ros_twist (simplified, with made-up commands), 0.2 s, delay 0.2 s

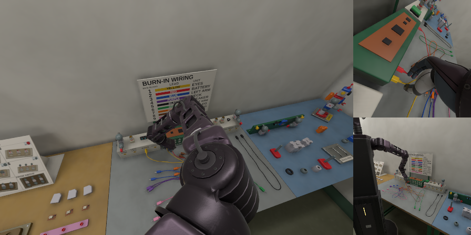R 352 -416 75, 16 6 -98, -80 -58 -17, 21, tips 13 23 105, 20 56 105, 5 58 105, -8 33 56, -18 33 50. Base. Head -60 46. Camera 92 -73 794, 35 -60 -72, -87 -50 0

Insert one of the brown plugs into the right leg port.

twist: {linear: {x: -0.082, y: 0.077, z: 0.052}, angular: {x: 0.00, y: 0.00, z: 0.00}}
gripper: {position: 0.019}
thumb: {thumb_x: 0.000, thumb_y: 0.000, thumb_z: 0.000}
index: {index_x: 0.000, index_y: 0.000, index_z: 0.000}
middle: {middle_x: 0.000, middle_y: 0.000, middle_z: 0.000}
ring: {ring_x: 0.000, ring_y: 0.000, ring_z: 0.000}
little: {little_x: 0.000, little_y: 0.000, little_z: 0.000}
cmd_vel: {linear: {x: 0.000, y: 0.000}, angular: {z: 0.00}}
head: {pan: 0.00, tilt: 0.00}
